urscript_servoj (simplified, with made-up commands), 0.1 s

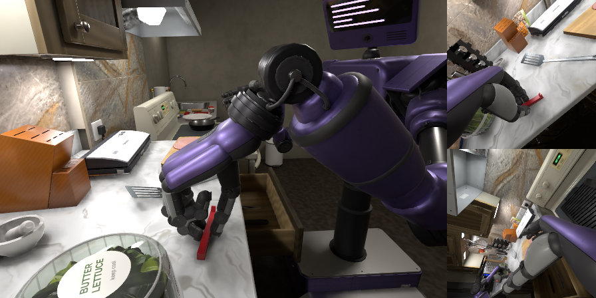R joints 33 15 -17 140 40 -70 116, 642 -21 1251, 15 98 13, 94 -10 -32, 168, tips 26 -18 216, 37 182 218, 7 183 219, -22 184 213, -49 181 180. L joints 52 53 -4 86 57 -96 -6, 801 740 1052, -2 1 -100, -99 13 2, 11, tips 26 -62 218, 42 -98 220, 11 -99 220, -17 -71 115, -37 -68 104. Torso joints 407. Camera 766 1158 1366, -1 -94 -33, -100 2 -3
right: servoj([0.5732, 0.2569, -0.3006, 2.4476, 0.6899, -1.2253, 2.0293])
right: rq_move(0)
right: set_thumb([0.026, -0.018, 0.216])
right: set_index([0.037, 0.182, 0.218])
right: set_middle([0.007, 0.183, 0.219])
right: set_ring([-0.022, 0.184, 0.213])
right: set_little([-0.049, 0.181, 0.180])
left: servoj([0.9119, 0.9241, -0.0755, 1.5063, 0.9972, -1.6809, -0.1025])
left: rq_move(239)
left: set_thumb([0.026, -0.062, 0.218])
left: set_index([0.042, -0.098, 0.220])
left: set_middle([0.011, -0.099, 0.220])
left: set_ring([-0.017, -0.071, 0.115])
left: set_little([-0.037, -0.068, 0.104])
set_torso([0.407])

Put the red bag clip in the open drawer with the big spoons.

right: servoj([0.5725, 0.2576, -0.2996, 2.4491, 0.6906, -1.2252, 2.0295])
left: servoj([0.9100, 0.9301, -0.0560, 1.5508, 1.0065, -1.6889, -0.0775])
left: rq_move(255)
left: set_thumb([0.028, -0.079, 0.212])
left: set_index([0.040, -0.090, 0.216])
left: set_middle([0.010, -0.091, 0.216])
left: set_ring([-0.017, -0.071, 0.111])
left: set_little([-0.037, -0.069, 0.100])
